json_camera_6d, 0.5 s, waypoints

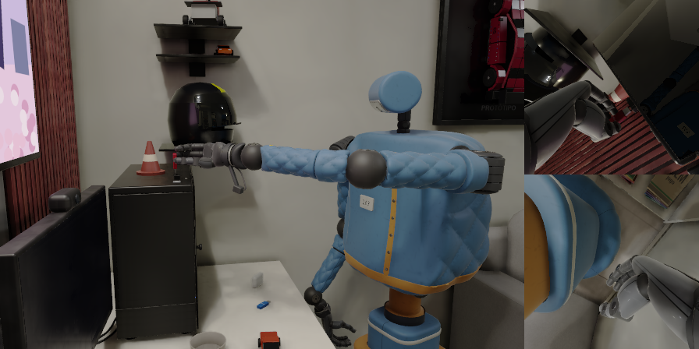R 346 640 1636, 94 33 10, -34 93 13, 35, tips 17 21 124, 26 72 125, 6 72 124, -15 73 121. L -232 -41 1155, -98 2 -21, 21 14 -97, 12, tips 17 -33 124, 25 -63 125, 6 -61 125, -13 -55 121. Camera 1386, 0 -99 -16
{"right": {"position": [0.346, 0.640, 1.636], "rotation": [0.051, 0.160, -0.986, -0.343, 0.930, 0.133], "gripper": 0.035, "thumb": [0.017, 0.021, 0.124], "index": [0.026, 0.072, 0.125], "middle": [0.006, 0.072, 0.124], "ring": [-0.015, 0.073, 0.121]}, "left": {"position": [-0.232, -0.041, 1.155], "rotation": [-0.008, 0.989, 0.145, 0.209, 0.143, -0.967], "gripper": 0.012, "thumb": [0.017, -0.033, 0.124], "index": [0.025, -0.063, 0.125], "middle": [0.006, -0.061, 0.125], "ring": [-0.013, -0.055, 0.121]}}

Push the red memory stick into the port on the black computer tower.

{"right": {"position": [0.346, 0.639, 1.636], "rotation": [0.051, 0.160, -0.986, -0.344, 0.930, 0.133], "gripper": 0.035, "thumb": [0.017, 0.021, 0.124], "index": [0.026, 0.073, 0.125], "middle": [0.006, 0.073, 0.125], "ring": [-0.015, 0.073, 0.121]}, "left": {"position": [-0.229, -0.041, 1.159], "rotation": [-0.007, 0.993, 0.119, 0.200, 0.118, -0.973], "gripper": 0.000, "thumb": [0.020, -0.052, 0.117], "index": [0.024, -0.051, 0.121], "middle": [0.006, -0.053, 0.121], "ring": [-0.014, -0.056, 0.121]}}
